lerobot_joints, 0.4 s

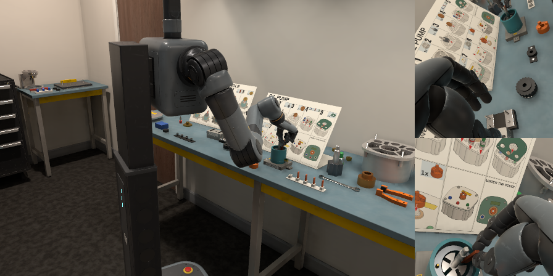R joints 17 20 -44 106 -4 -79 72, 549 -49 935, 5 18 -98, 96 -27 0, 0, tips 17 40 123, 24 54 124, 6 45 65, -13 42 57. L joints -34 67 27 130 91 -63 -31, 393 378 1038, 0 0 -100, -70 71 0, 35, tips 17 -21 124, 26 -72 125, 6 -72 125, -13 -41 67. Torso joints 767. Base. Camera -371 -1119 1443, 42 84 -34, 90 -44 1
{"right_j1.pos": 16.8, "right_j2.pos": 20.3, "right_j3.pos": -44.5, "right_j4.pos": 105.6, "right_j5.pos": -4.4, "right_j6.pos": -78.6, "right_j7.pos": 72.0, "right_grip.pos": 0, "right_thumb_x.pos": 16.6, "right_thumb_y.pos": 39.7, "right_thumb_z.pos": 123.3, "right_index_x.pos": 24.1, "right_index_y.pos": 53.8, "right_index_z.pos": 124.5, "right_middle_x.pos": 5.6, "right_middle_y.pos": 45.0, "right_middle_z.pos": 65.4, "right_ring_x.pos": -13.5, "right_ring_y.pos": 42.1, "right_ring_z.pos": 57.4, "left_j1.pos": -34.3, "left_j2.pos": 66.8, "left_j3.pos": 27.4, "left_j4.pos": 130.3, "left_j5.pos": 91.4, "left_j6.pos": -63.3, "left_j7.pos": -30.9, "left_grip.pos": 36, "left_thumb_x.pos": 16.7, "left_thumb_y.pos": -21.1, "left_thumb_z.pos": 123.6, "left_index_x.pos": 25.8, "left_index_y.pos": -72.5, "left_index_z.pos": 124.9, "left_middle_x.pos": 5.6, "left_middle_y.pos": -72.4, "left_middle_z.pos": 124.6, "left_ring_x.pos": -13.1, "left_ring_y.pos": -40.6, "left_ring_z.pos": 66.5, "t1.pos": 766.6, "forward.pos": 0.0, "left.pos": 0.0, "turn_left.pos": 0.0}

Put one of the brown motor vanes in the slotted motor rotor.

{"right_j1.pos": 16.5, "right_j2.pos": 20.3, "right_j3.pos": -44.9, "right_j4.pos": 104.7, "right_j5.pos": -5.1, "right_j6.pos": -77.8, "right_j7.pos": 72.3, "right_grip.pos": 0, "right_thumb_x.pos": 19.0, "right_thumb_y.pos": 46.8, "right_thumb_z.pos": 121.2, "right_index_x.pos": 23.1, "right_index_y.pos": 47.3, "right_index_z.pos": 121.9, "right_middle_x.pos": 5.6, "right_middle_y.pos": 45.0, "right_middle_z.pos": 65.5, "right_ring_x.pos": -13.3, "right_ring_y.pos": 42.2, "right_ring_z.pos": 57.4, "left_j1.pos": -34.3, "left_j2.pos": 66.8, "left_j3.pos": 27.4, "left_j4.pos": 130.3, "left_j5.pos": 91.4, "left_j6.pos": -63.3, "left_j7.pos": -30.9, "left_grip.pos": 36, "left_thumb_x.pos": 16.8, "left_thumb_y.pos": -21.2, "left_thumb_z.pos": 123.6, "left_index_x.pos": 26.2, "left_index_y.pos": -72.5, "left_index_z.pos": 124.9, "left_middle_x.pos": 5.6, "left_middle_y.pos": -72.5, "left_middle_z.pos": 124.5, "left_ring_x.pos": -13.3, "left_ring_y.pos": -40.8, "left_ring_z.pos": 66.6, "t1.pos": 766.7, "forward.pos": 0.0, "left.pos": 0.0, "turn_left.pos": 0.0}
